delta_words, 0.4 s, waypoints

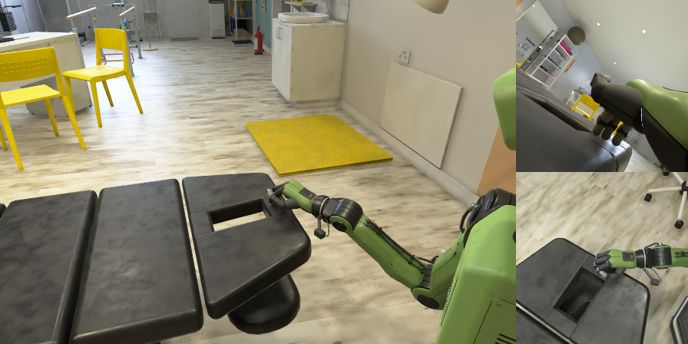R 43 575 871, -60 64 48, -51 -77 39, 0, tips 55 91 68, 21 49 123, 5 51 123, -12 49 118. Camera 1187, 0 47 88, 100 1 0

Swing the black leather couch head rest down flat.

R right 4 down 42 away 3 ccw 2t500500500m499497497r501494496
